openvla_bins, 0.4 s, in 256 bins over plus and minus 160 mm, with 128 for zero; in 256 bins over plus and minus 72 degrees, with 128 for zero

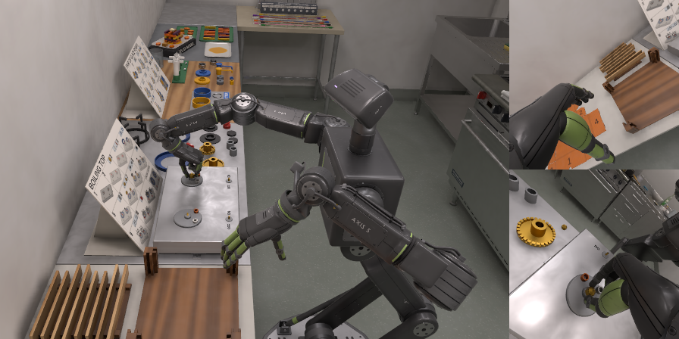R -226 16 1716, -4 83 55, 98 -7 18, 8, tips 14 30 124, 16 60 126, 7 45 63, -10 42 56, -22 42 50. L 0 184 1008, -5 83 55, 100 2 7, 96, tips 15 12 123, 21 -106 124, 4 -106 125, -13 -107 122, -28 -104 102. Base. Camera 1060, 5 -83 -55

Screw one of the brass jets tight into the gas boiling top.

128 127 129 131 73 91 36 129 127 128 128 133 128 128 127 134 128 127 134 128 126 133 128 129 127 128 128 128 255 128 128 128 128 128 128 128 128 128 128 128 128 128 128 128 128 128 128
